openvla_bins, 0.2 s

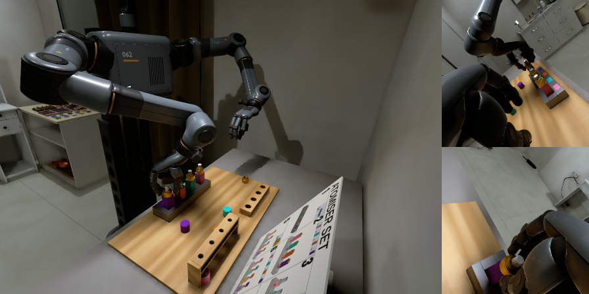R -164 132 659, -3 91 41, -100 -3 -2, 30, tips 17 23 123, 26 69 124, 6 70 125, -13 40 66. L 66 -46 882, -21 97 12, 51 1 86, 36, tips 17 -20 123, 26 -73 125, 6 -72 124, -13 -40 67. Camera 493, 4 -91 -40

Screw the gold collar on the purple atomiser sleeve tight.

128 129 128 127 127 128 59 128 128 128 128 128 128 128 126 128 128 128 128 128 128 128 128 128 128 94 128 128 128 128 128 128 128 128 128 128 128 128
